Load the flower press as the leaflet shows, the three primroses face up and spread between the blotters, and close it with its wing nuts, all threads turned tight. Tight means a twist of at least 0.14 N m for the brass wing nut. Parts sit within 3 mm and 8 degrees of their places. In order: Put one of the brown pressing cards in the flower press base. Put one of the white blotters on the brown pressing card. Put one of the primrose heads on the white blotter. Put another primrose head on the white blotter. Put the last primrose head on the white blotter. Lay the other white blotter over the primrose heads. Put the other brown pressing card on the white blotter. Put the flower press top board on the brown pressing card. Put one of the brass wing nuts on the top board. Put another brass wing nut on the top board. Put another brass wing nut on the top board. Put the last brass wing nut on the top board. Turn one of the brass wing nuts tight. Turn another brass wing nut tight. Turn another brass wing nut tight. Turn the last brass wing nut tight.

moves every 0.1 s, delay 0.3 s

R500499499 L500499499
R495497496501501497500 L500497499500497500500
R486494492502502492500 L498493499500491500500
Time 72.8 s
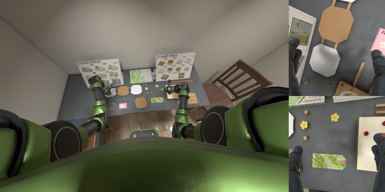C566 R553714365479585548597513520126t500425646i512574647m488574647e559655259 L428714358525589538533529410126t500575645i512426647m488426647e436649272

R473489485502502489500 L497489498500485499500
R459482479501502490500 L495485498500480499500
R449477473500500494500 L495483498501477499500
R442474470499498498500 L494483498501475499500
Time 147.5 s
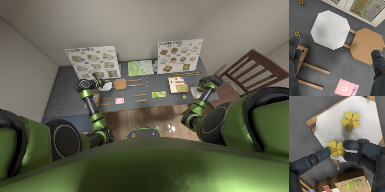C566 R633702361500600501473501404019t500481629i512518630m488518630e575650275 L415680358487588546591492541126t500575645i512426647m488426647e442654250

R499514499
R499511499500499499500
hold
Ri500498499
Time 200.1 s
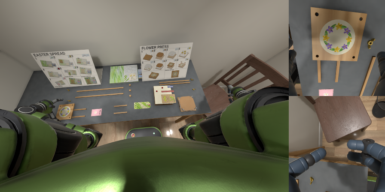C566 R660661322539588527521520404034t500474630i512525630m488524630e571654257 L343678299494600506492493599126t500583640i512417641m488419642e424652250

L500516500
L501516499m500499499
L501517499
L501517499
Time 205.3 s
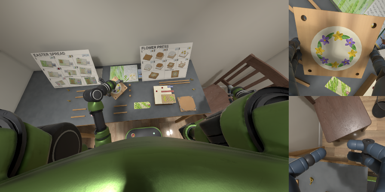C566 R659661322539588527521520404034t500474630i512525630m488524630e571654257 L451660338501590544571468563126t500571645i512428646m488428646e449654226

L577499510501514497500
L576500510501513497500
L577499510501513496500
L577499510501513496500
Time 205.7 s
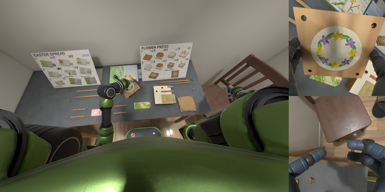C566 R659661322539588527521520404034t500474630i512525630m488524630e571654257 L475660342511589544579465550125t500571645i512428646m488428646e446654232

L577500509500513497500
L577501508499513498500
L577504505498512499500
L577506502496511501500
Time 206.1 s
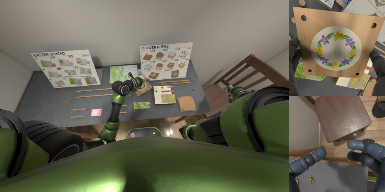C566 R659661322539588527521520404034t500474630i512525630m488524630e571654257 L499660345519588543585463538126t500571645i512428646m488428646e447655241

L577510498494510503500
L576512495492510506500
L576515491490509508500
L575517488489509510500
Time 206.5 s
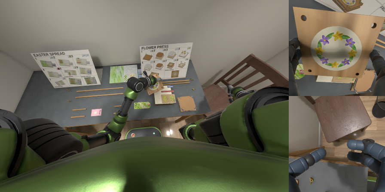C566 R659661321539588527521520404034t500474630i512525630m488524630e571654257 L523661347525589538589463528126t500571645i512428646m488428646e453654253

L574518486488508510500
L574519485488508511500t500485504i500515504m500513504
L574519484488507511500
L574519484488507511500
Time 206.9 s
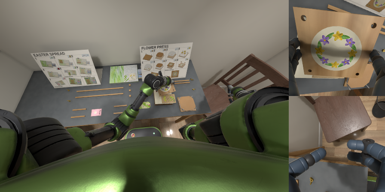C566 R659661321539588527521520404034t500474630i512525630m488524630e571654257 L546666345521594527594472522126t500571645i512428646m488428646e466650264

L571518485488507511500
L566517486489507510500
L554513488491506508500
L541510490493504505500
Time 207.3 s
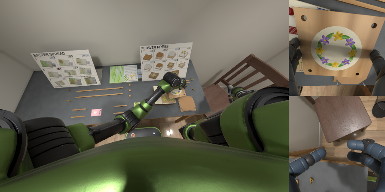C566 R659661321539588527521520404034t500474630i512525630m488524630e570654257 L569673340511599513598487517126t500571645i512429646m488428646e483641274

L524505493
L511502497498501501500
hold
L500499499
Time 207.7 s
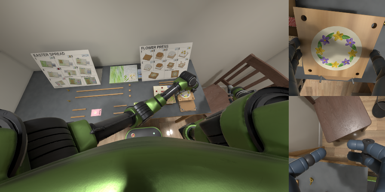C566 R659661321539588527521520404034t500474630i512525630m488524630e570654257 L587678336501600502599499511126t500571645i512429646m488428646e500627281

hold
hold
hold
hold
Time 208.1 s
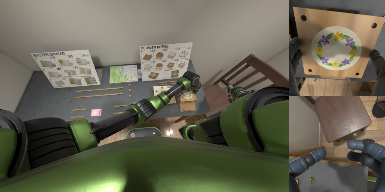C566 R659661321539588527521520404034t500474630i512525630m488524630e570654257 L590679335500600500599500510126t500571645i512429646m488428646e503624282

L499498499
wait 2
L499498497
L499498495
L499499493
L499499492
L500499491
L500499491
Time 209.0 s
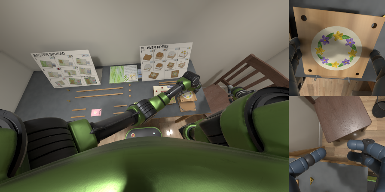C566 R659661321539588527521520404034t500474630i512525630m488524630e570654257 L590678335500600500599500510126t500571645i512429646m488428646e503624282

L500499491
L500499491
L500499491
L500499491
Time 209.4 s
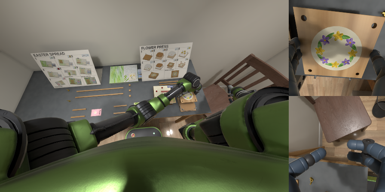C566 R659661321539588527521520404034t500474630i512525630m488524630e570654257 L591678332500600500599500510126t500571645i512429646m488428646e502625281

L499499491
L499499490
L499499490
L500499490
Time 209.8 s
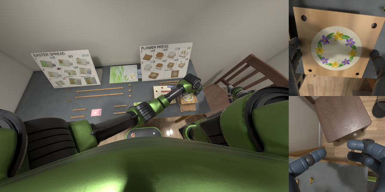C566 R659661321539588527521520404034t500474630i512525630m488524630e570654257 L591678330500600500599500510126t500571645i512429646m488428646e502626279

L500499491
L500499491
L500499492
L500499491
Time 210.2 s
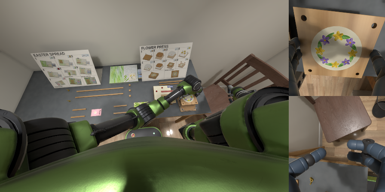C566 R659661321539588527521520404034t500474630i512525630m488524630e570654257 L591679327500600500599500510126t500571645i512429646m488428646e501628278

L500499491
L500499491
L500499491
L500499491
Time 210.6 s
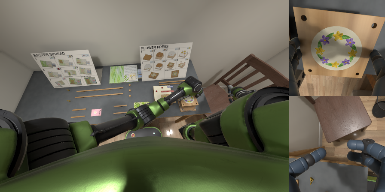C566 R659661321539588527521520404034t500474630i512525630m488524630e570654257 L591679325500600500599500510126t500571645i512429646m488428646e501629277

L500499491
L500499491
L499500491
L499501491
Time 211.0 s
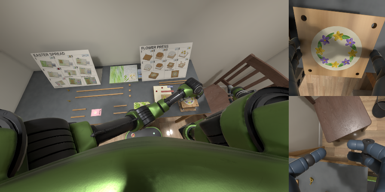C566 R659661321539588527521520404034t500474630i512525630m488524630e570654257 L592679322500600500599500510126t500571645i512429646m488428646e501630275

L499502491
L500502492
L500504494
L500505496
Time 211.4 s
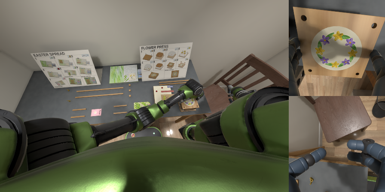C566 R659661321539588527521520404034t500474630i512525630m488524630e570654257 L592679320500600500599500510126t500571645i512429646m488428646e500631274

L499506498
L499506499
L499507499
L499507499
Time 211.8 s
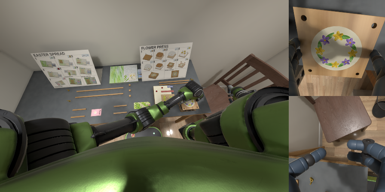C566 R659661321539588527521520404034t500474630i512525630m488524630e570654257 L592681319500600500599500510126t500571645i512429646m488428646e500631273

L499507499
L499507499
L499507499
L499507499
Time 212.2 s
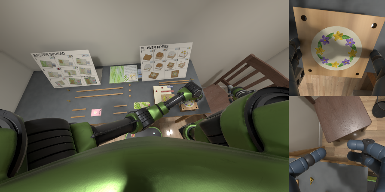C566 R659661321539588527521520404034t500474630i512525630m488524630e570654257 L592683319500600500599500510126t500571645i512429646m488428646e500632273

L499506499
hold
Lt500490503i500510503m500508503
Lt500498501i500502501m500502501
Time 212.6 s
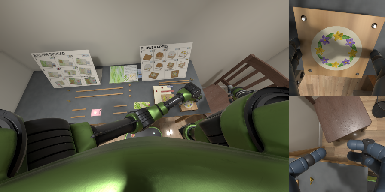C566 R659661321539588527521520404034t500474630i512525630m488524630e570654257 L592686319500600500599500510126t500571645i512429646m488428646e500632273

Lt500501500i500499500m500499500
Lt500502500i500498500m500498500
Lt500503500i500497499m500497499
Lt500505499i500495498m500495498
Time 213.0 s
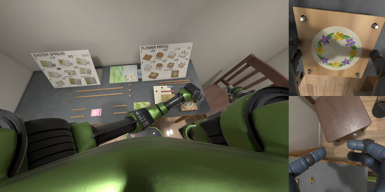C566 R659661321539588527521520404034t500474630i512525630m488524630e570654257 L592687319500600500599500510126t500572645i512428646m488428646e500632273

Lt500505498
hold
hold
hold
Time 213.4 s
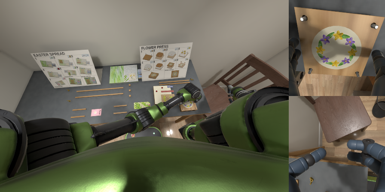C566 R659661321539588527521520404034t500474630i512525630m488524630e570654257 L592686319500600500599500510126t500577644i512424645m488424645e500632273

hold
L499490499
L499480499t500497502i500503502m500504502
L496469499t500489502i500511502m500512502
L490465500501499499500t500489502i500511502m500512502
L473468503504498496500t500489501i500511501m500511501
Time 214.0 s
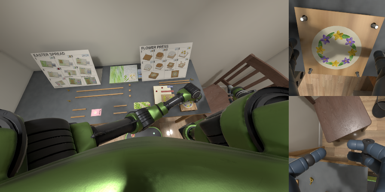C566 R659661321539588527521520404034t500474630i512525630m488524630e570654257 L592686319500600500599500510126t500579643i512422644m488422644e500632273

L455474506507497493500t500488500i500512500m500512500
L437480508509495490500t500488500i500512500m500512500
L427481509511495488500t500489500i500512500m500511500
L423481509511494487500t500489500i500512500m500512500
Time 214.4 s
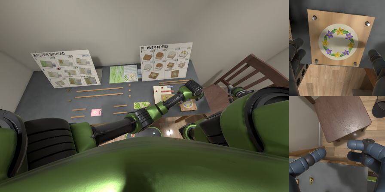C566 R659661321539588527521520404034t500474630i512525630m488524630e570654257 L590677319502600501599498511116t500567646i512434647m488435647e497633272

L422481510512494488500t500489500i500512500m500512500
L421481510512494488500t500489500i500512500m500512500
L421482510511494488500t500489500i500512500m500512500
L421483509511493489500t500488500i500512500m500512500
